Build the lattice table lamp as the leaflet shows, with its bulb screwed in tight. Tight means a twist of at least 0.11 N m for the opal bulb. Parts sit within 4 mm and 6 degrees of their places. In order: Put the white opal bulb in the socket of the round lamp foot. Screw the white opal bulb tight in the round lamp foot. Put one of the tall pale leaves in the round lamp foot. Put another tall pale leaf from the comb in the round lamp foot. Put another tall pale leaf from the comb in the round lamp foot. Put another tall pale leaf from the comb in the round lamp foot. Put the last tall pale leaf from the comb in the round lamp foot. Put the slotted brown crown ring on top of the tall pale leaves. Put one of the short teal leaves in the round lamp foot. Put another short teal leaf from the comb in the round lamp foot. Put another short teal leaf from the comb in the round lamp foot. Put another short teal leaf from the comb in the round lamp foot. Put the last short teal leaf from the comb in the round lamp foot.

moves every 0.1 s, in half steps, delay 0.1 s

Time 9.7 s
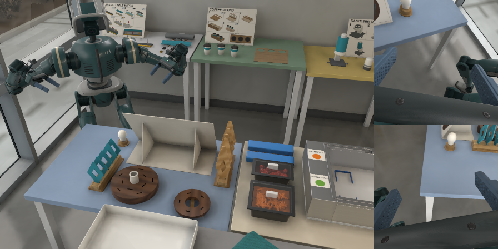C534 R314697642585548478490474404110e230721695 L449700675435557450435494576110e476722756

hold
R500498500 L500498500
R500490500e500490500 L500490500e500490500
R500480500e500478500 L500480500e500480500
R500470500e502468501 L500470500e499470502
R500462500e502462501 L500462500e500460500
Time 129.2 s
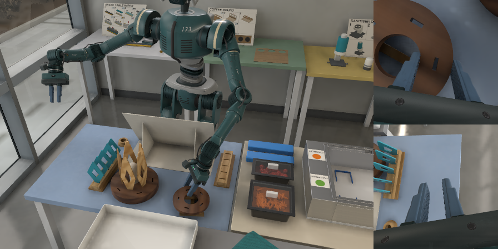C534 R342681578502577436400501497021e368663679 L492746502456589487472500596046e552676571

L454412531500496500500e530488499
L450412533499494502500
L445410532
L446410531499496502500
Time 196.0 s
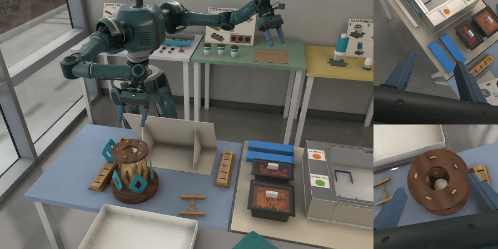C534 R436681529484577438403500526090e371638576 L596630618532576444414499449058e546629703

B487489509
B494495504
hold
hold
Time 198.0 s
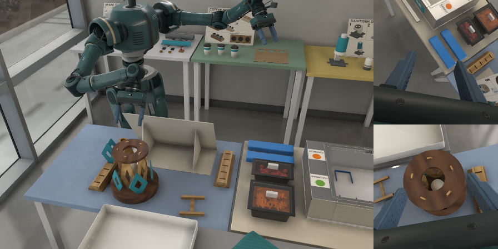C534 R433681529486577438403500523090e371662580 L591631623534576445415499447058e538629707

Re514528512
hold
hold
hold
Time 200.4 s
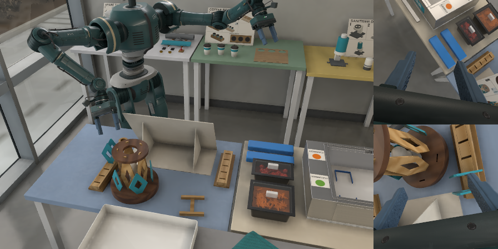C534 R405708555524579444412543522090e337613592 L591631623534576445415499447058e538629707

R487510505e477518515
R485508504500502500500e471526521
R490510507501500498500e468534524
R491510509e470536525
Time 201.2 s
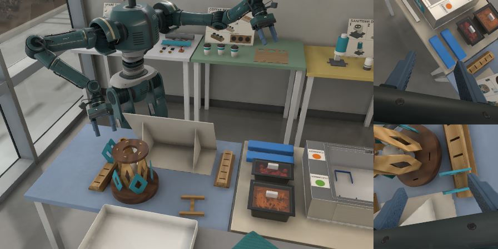C534 R401712558526579444413545522090e327624601 L591631623534576445415499447058e538629707

R491512506501500498500
R493512510e478534531 Le502500501
R491510509501498498500e476536537 Le502498501
R493510507501498496500e483536535
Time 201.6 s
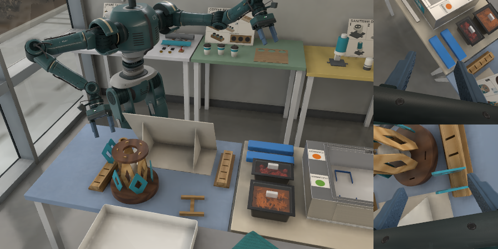C534 R398715559527578444414546522090e322631606 L591631623534576445415499447058e538629707

R490512507e487520525
R491512506e489520522
R488512506500500497500e488526531
R485522507500500493500e480544552
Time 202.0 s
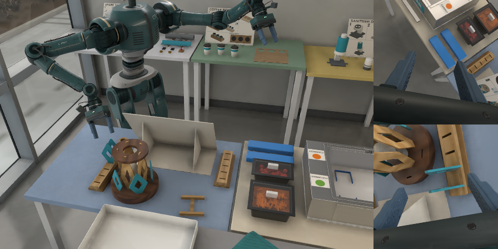C534 R397717561529578445414547521090e319637613 L591631623534576445415499447058e538630707

R484528508501498491500e481548558
R491520506
hold
hold
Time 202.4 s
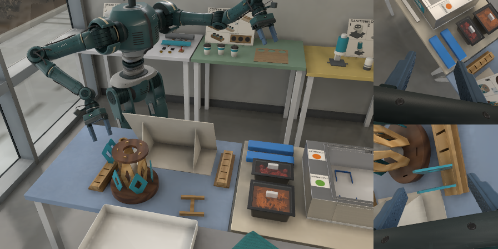C534 R394722562533577445416551521090e316645622 L591631623534576445415499447058e538629707

hold
R503504495
hold
R502504497
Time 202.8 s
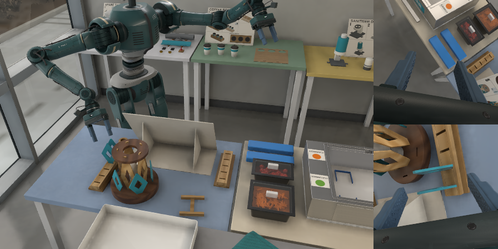C534 R394722561533577445416551521090e316645621 L591631623534576445415499447058e538629707

hold
hold
hold
R498498499
R497498498
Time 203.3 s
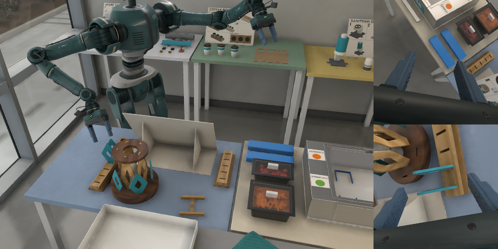C534 R394722561533577445416551521090e317645621 L591631623534576445415499447058e538629707

R495496497499500502500
R491494491498500503500
R489492488497500505500
R485488482495502507500e500486493
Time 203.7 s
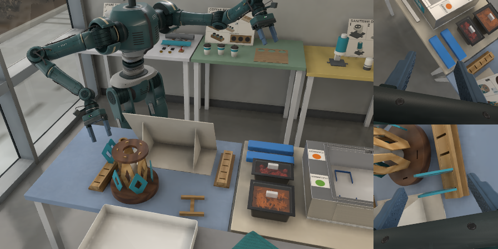C534 R393721560532577444416550520090e316644621 L591631623534576445415499447058e538629707

R484484481497502508500e501478488
R483482478496500509500e502476487
R481480475493500510500e503480490
R481476472493500510500e504476488
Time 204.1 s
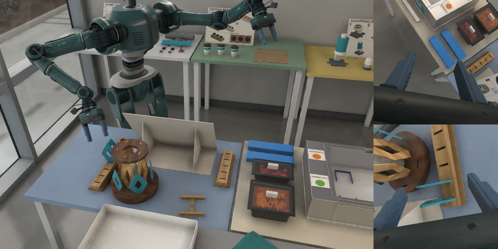C534 R390718556527577442413545519090e316640619 L591631623534576445415499447058e538629707

R482472470495500511500e506474485
R488470469495500511500e505470482
R489468468494500513500e505472482
R493466468494498513500e508472479
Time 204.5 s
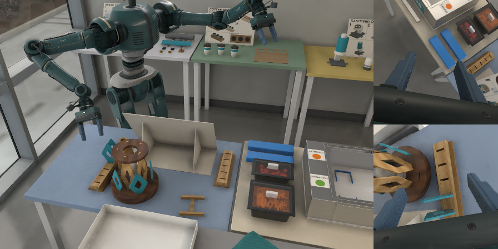C534 R386712549521576438410539517090e317635616 L591631623534576445415499447058e538629707

R498464469492498511500
R503464468492498511500
R509464470494496513500
R515464472495496511500
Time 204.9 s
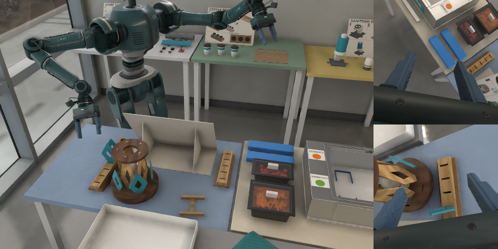C534 R386704542515574435406532514090e319631613 L591631623534576445415499447058e538629707

R521466473496496509500
R528468478496494509500
R533470481496494509500e537438451
R538474485497494508500e541436448
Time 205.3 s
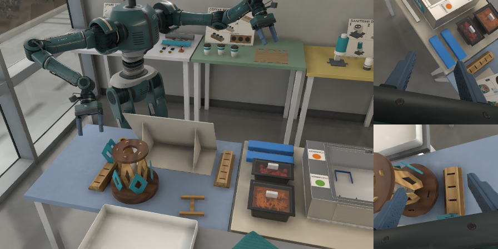C534 R391697537512573433404525509090e321630608 L591631623534576445415499447058e538629707

R551480490501492506500e544454448
R562480492502492504500e540482454
R554482496502494504500e533496464
R549488503503494502500e525504471
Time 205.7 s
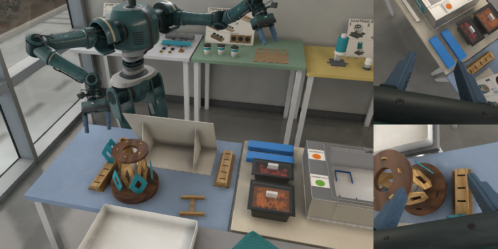C534 R399693535512574434402521505090e329622598 L591631623534576445415499447058e538629707

R549490507504494501500e519510477
R547492509506494499500e519514479
R544498511508496499500e518518481
R540500513510498497500e520522482
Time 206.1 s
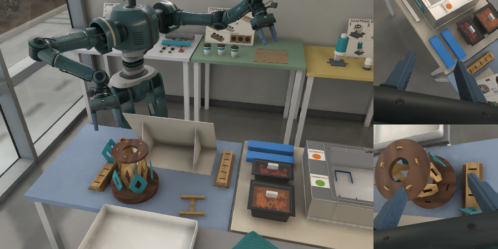C534 R411691537515577438402520502090e334624593 L591631623534576445415499447058e538629707

R537500517510498497500e515524486
R532502517512500496500
R525502517512500496500
R520502517512502496500
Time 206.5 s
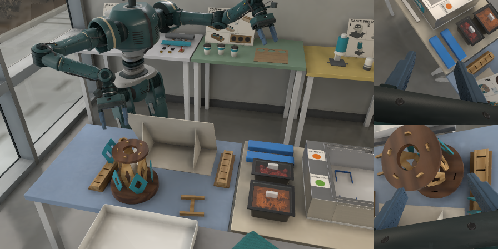C534 R418691540517581444403523503090e337629589 L591631623534576445415499447058e539629707

R516504516512502496500e505518496
R511504515513504495500e504512498
R502502514513504495500e500502500
R496502512512506496500e496492502
